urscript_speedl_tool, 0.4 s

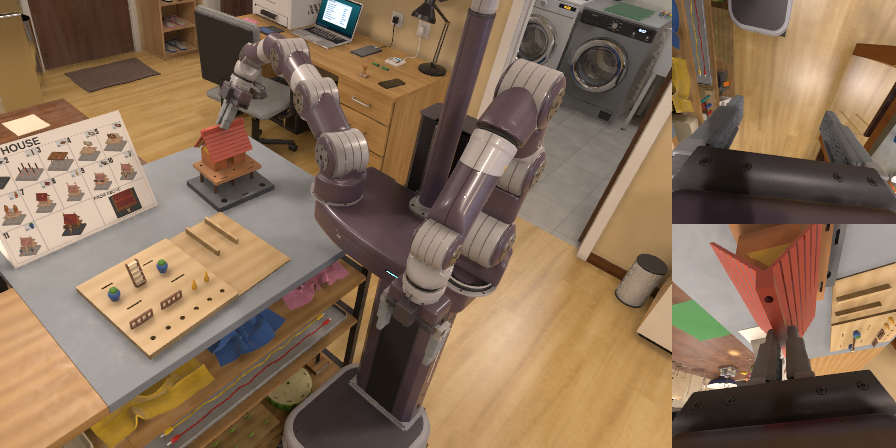R -265 794 1435, -36 87 -35, 70 0 -72, 12. L 206 715 582, -1 100 0, 73 0 -68, 94. Base. Camera 1013, 7 63 78, 99 -11 0

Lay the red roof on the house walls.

speedl(in_tool([0.011, -0.001, 0.020, 0.00, 0.00, 0.00]), a=5) # right
rq_move(255) # right
speedl(in_tool([0.000, 0.000, 0.000, 0.00, 0.00, 0.00]), a=5) # left
rq_move(0) # left
set_base([0.000, 0.000, 0.000])
